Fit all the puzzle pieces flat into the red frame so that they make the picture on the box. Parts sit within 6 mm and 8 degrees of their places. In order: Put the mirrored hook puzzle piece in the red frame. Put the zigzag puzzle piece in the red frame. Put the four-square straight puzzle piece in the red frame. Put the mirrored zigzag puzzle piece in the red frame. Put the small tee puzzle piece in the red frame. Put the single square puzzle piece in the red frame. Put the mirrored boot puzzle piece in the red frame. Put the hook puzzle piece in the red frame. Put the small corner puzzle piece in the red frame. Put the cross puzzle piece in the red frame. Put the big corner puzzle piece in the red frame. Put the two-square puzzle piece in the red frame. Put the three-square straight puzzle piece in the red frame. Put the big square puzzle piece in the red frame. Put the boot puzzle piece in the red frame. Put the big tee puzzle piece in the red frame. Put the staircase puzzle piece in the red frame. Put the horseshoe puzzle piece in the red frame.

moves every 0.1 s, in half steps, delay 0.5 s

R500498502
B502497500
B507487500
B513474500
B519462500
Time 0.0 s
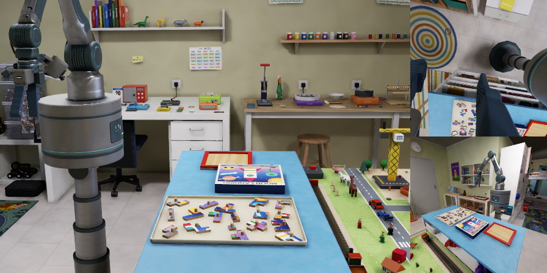C515 R362584622500600499515501599090e370453690

B524453500
B529446500
B530442499
B530442499
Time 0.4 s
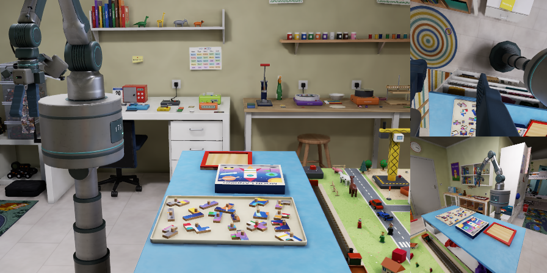C515 R364583618500600499515501599090e372454685

B528445500
B525452500
B520462500
B514474500
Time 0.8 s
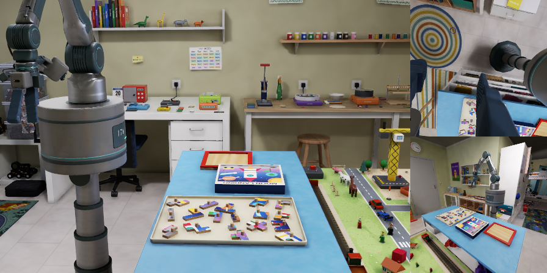C515 R372584595500600499515501599090e379454663

B507487500
R496496507
hold
hold
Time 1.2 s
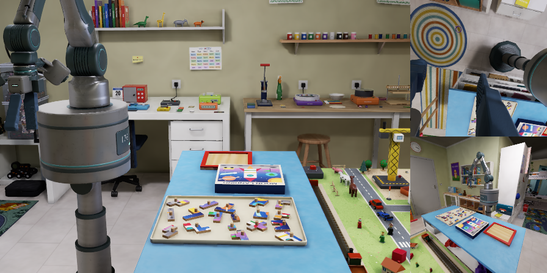C515 R379584573500600500515500599090e386453643

hold
R510500502502500500460
R522498513504498501460
R542500525504496501460
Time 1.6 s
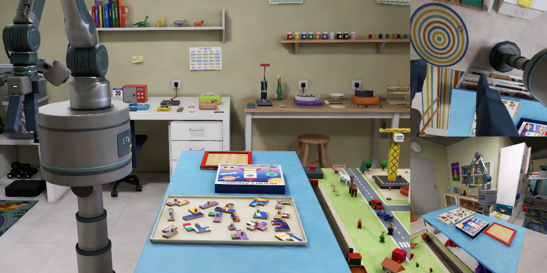C515 R380583571500600499515501599090e388453640

R558502533504496499500
R580504539504496499460
R596504547504496499466
R611506554504496501500
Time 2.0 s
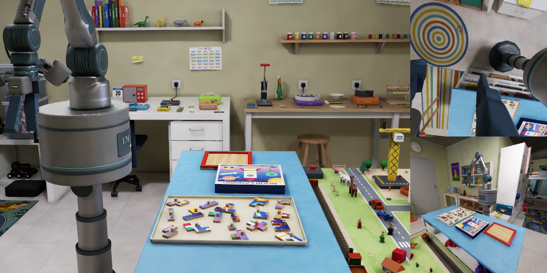C515 R382584572500600501515499599090e389453639

R619508558504496499500
R622508561506494499500
R622508561506494499500
R622508561504494499500
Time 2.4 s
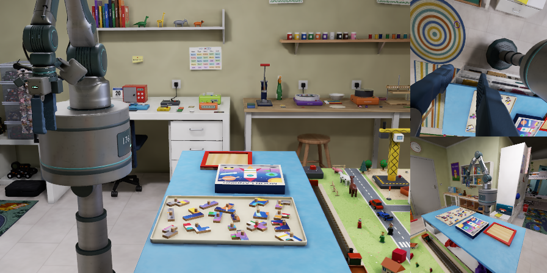C515 R397585579499600504512496599050e395452642

R624508561505496497500
R624508559505496497500
R622508559507496497500
R622508559507494497500
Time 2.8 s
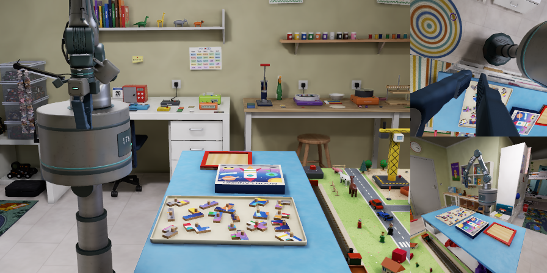C515 R421587590498600507508493599015e405451646

R622508559
R624508559505496497500
R624508561505494497500
R624508559507494497500
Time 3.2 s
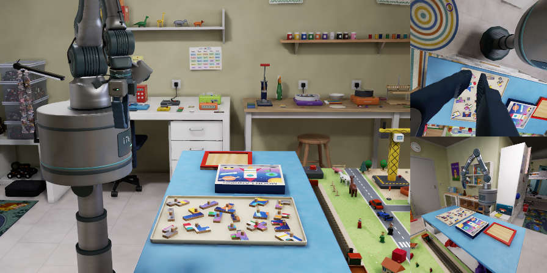C515 R446589602497599510505490599015e416452648

R624508559507496497500
R625508557505496497500
R624508559505496497500
R624508559505494497500
